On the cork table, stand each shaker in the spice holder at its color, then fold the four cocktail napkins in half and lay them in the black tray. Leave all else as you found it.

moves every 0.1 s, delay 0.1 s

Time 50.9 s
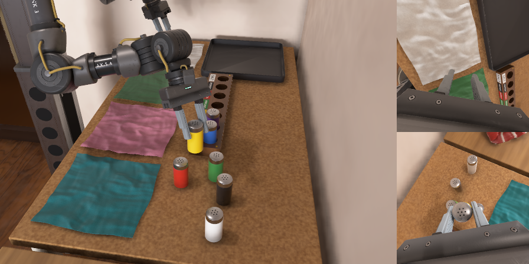C536 R495628425525586457414500449039e409598444 L464635596534594494571470437040e398607656

R512500549501502500500
R513499550501503500500
R513499550
R514499550500502500500
R514499550500502500500
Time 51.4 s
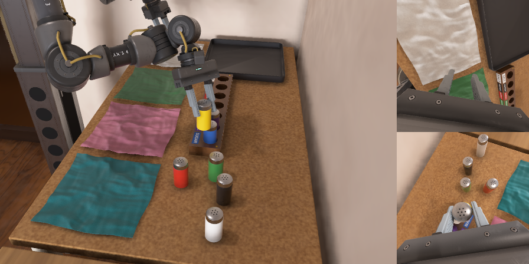C536 R500628449524587456412500452039e422593442 L464636596534594494571470437040e398607656

R514499551500503499500
R513499550
R513500549501502500500e532497523
R512504548501502500500
R511512543500502500500
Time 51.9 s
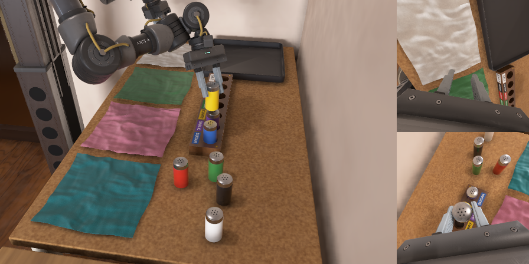C536 R507629472522587455410500456039e438591451 L464636596534594494571470437040e398607656

R507527530500502500500
R504538514
R500538504
R499528500
R499514499
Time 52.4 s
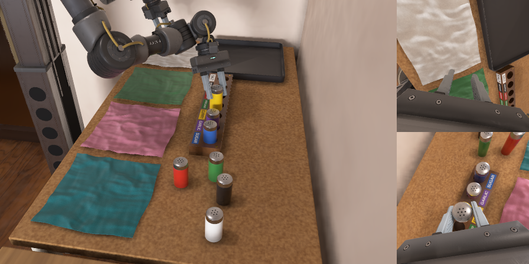C536 R510642483521587455409500458039e438595462 L464635596534594494571470437040e398607656

R500505499
hold
hold
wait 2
R499501500
R500503500
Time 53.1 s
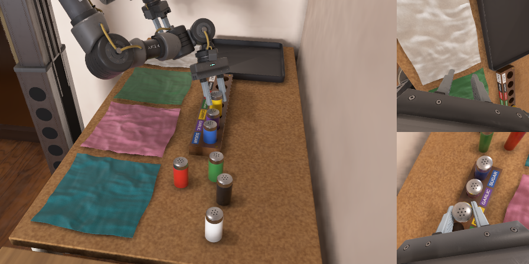C536 R510645482521587455409500457039e437596462 L464636596534594494571470437040e398607656

R500505500
R500505500
R499506500
R499506500
R500506500
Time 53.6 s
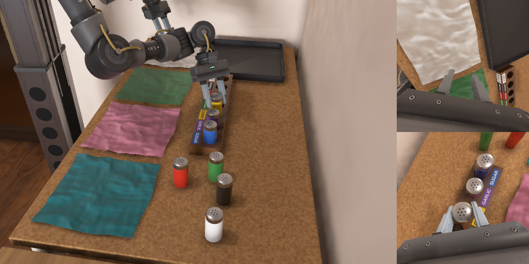C536 R509647482521587455409500458039e436597463 L464636596534594494571470437040e398607656

R500506501
R500506501
R500506500
R500506499
R500506500
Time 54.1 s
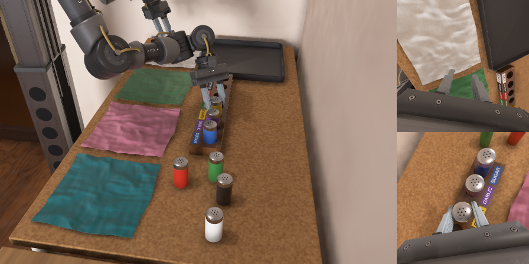C536 R510650482521587455409500458039e436598465 L464636596534594494571470437040e398607656

R500506500
R500500500
hold
hold
hold
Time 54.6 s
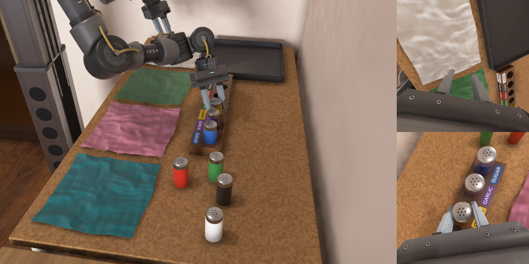C536 R509651482521587455409500458039e436598465 L464636596534594494571470437040e398607656

hold
hold
R500500500500500500513
hold
hold
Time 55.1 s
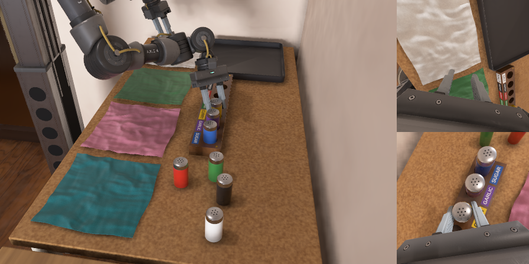C536 R510651482521587455409500457047e436598465 L464635596534594494571470437040e398607656

hold
hold
hold
R500488501
R500476499
R500465492
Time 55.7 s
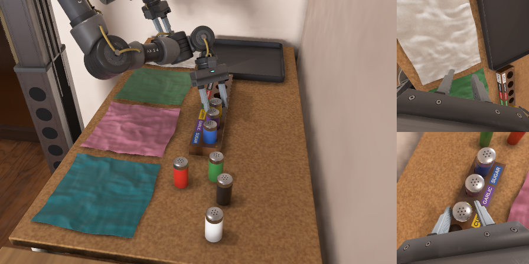C536 R510647482522587455410500457052e437597463 L464636596534594494571470437040e398607656

R499465483500499501500
R498475469
R498489458500498500514
R498499450500498500500
R498500449500498500500
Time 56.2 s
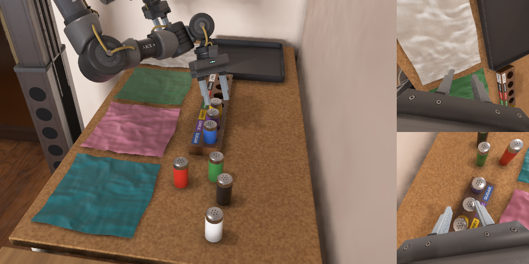C536 R509637467522587456411500455053e432595453 L464636596534594494571470437040e398607656

R498500450499498500500
R498500450499498500500
R498500450499498500500
R498500449500498500500
R498500449499498500500
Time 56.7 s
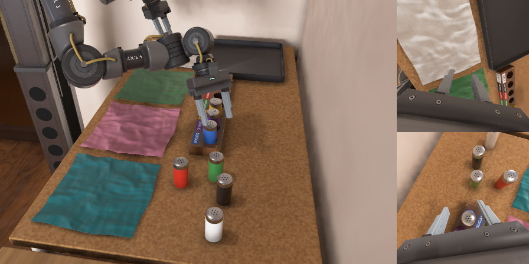C536 R508637443524587457412500452066e422598451 L464635596534594494571470437040e398607656

R498501450499498500500
R499506453499498500500
R498514457500498500500
R499528471
R499540487
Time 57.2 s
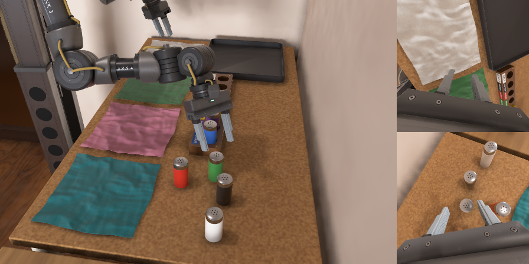C536 R507642422525587457414500449066e418602457 L464635596534594494571470437040e398607656

R500538498
R500528501
R501514501
R500506501
hold
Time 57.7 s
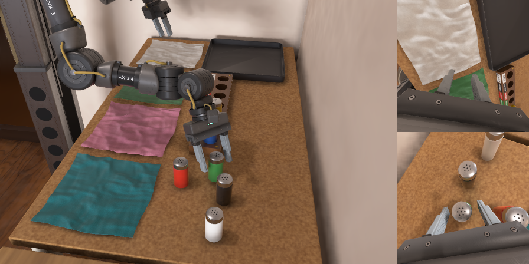C536 R507654421525587457414500449066e419604462 L464635596534594494571470437040e398607656

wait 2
R500500500500500500495
hold
R500500500500500500495
R500500500500500500495
R500500500500500500495
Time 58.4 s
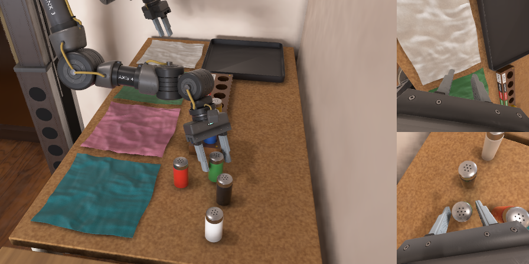C536 R507654421525587457414500449056e419604462 L464635596534594494571470437040e398607656

R500500500500500500495
R500500500500500500495
R500500500500500500495
R500499500500500500495
R500499500500500500495
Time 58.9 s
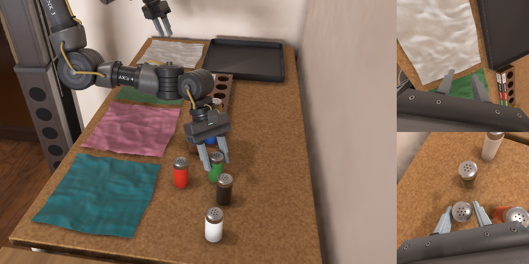C536 R507654421525587457414500449043e419604462 L464635596534594494571470437040e398607656

R500500500500500500495
R500500500500500500495
hold
hold
R500500500500500500495
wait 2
R500489500
R500477500
